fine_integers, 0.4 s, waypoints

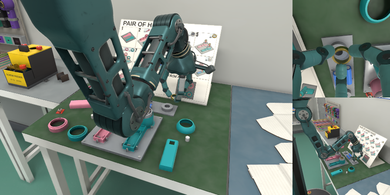R 461 96 75, -3 7 -100, -98 19 4, 25, tips 0 -20 152, 19 11 152, -18 11 152. Base. Camera -22 -266 422, 59 62 -51, 72 -69 0
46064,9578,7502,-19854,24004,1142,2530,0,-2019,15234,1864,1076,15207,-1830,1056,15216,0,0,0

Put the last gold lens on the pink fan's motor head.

35748,16706,8768,-20488,23746,395,1042,0,-1196,14883,747,424,14681,-702,398,14682,12,-1,-3
